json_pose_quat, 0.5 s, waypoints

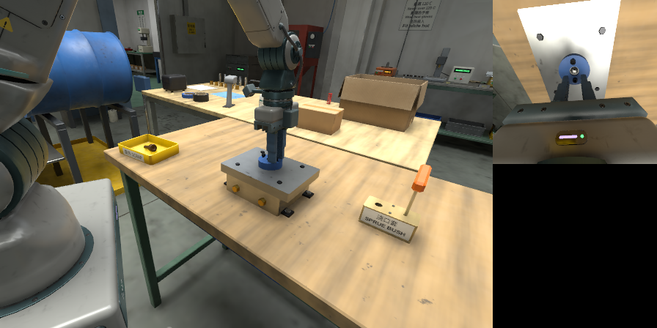R 529 66 104, 3 -7 -100, 93 37 0, 22. Base. Camera 215 -352 342, 43 78 -46, 88 -47 4
{"arm": {"position": [0.529, 0.066, 0.104], "rotation": [0.033, 0.561, 0.827, -0.020], "gripper": 0.022}, "base": [0.000, 0.000, 0.000]}

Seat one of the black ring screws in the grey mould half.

{"arm": {"position": [0.529, 0.066, 0.103], "gripper": 0.000}}
